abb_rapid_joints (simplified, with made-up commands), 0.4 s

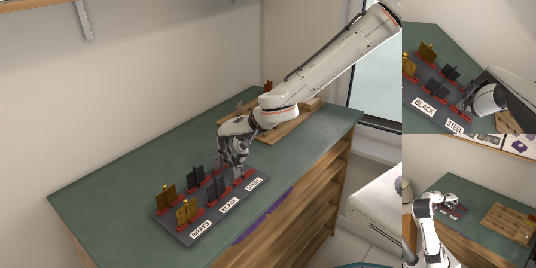R joints -52 6 125 -74 38 78, 465 354 109, 11 -9 -99, 97 24 9, 0, tips 21 58 176, 33 77 178, 8 76 178, -14 60 79, -31 59 72. Torso joints 526. Base. Camera -154 782 671, 76 -39 -51, -51 -85 -11
MoveAbsJ [-52.1,6.4,125.5,-74.0,38.0,77.8], v10, fine, tool0;
g_MoveTo 0.0;
Set_thumb [21.3,57.9,176.2];
Set_index [33.1,77.2,177.9];
Set_middle [8.4,76.3,177.9];
Set_ring [-14.0,60.2,79.4];
Set_little [-31.1,59.4,71.9];
Set_torso [525.9];
Set_base [0.0,0.0,0.0];

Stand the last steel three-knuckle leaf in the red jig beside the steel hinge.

MoveAbsJ [-52.0,6.5,125.7,-74.2,37.6,78.2], v10, fine, tool0;
Set_thumb [22.3,75.9,169.2];
Set_index [31.2,67.9,174.5];
Set_middle [7.8,66.6,173.1];
Set_ring [-14.3,60.6,79.2];
Set_little [-30.5,59.4,71.8];
Set_base [-0.3,0.2,0.0];
